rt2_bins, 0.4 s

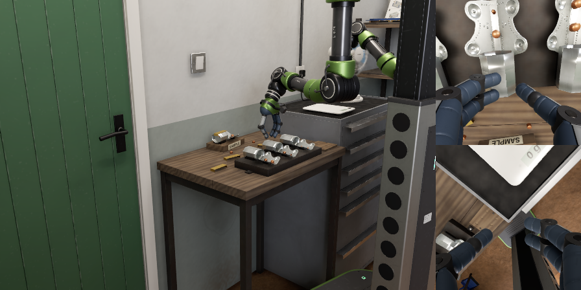R 409 -197 285, 0 0 -100, -52 -85 0, 39, tips 0 -29 145, 12 28 146, -12 28 146. L 393 239 110, -1 -1 -100, -3 100 -1, 19, tips 0 18 145, 12 -17 146, -12 -18 146. Base. Camera -891 1354 558, 80 -53 -28, -56 -83 -2

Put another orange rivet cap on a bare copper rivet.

0 128 128 128 128 128 128 176 128 128 128 128 128 128 128 128 128 169 172 98 128 128 128 222 128 131 129 128 126 129 128 127 129 128 128 128
